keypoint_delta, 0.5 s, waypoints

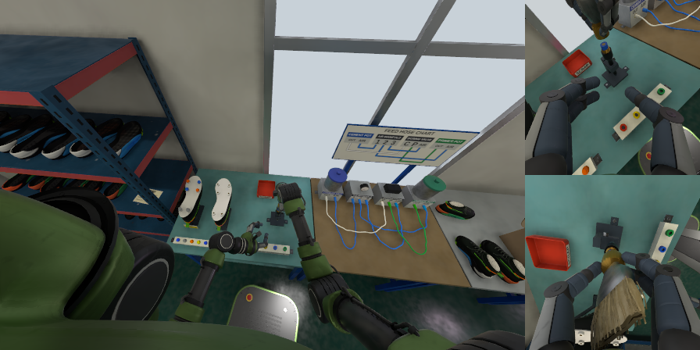R 95 806 432, 0 100 0, 14 0 -99, 25, tips 0 -22 145, 12 21 147, -12 20 146. L 0 812 297, 48 57 67, 62 32 -72, 35, tips 0 26 146, 12 -26 147, -12 -26 147. Base. Camera 1023, 0 79 61, 100 0 0

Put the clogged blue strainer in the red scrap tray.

R605479457509500486490500515t500515495i500487496m500490497 L523507531492496509506503492t500492498i500506499m500506499 B500500500
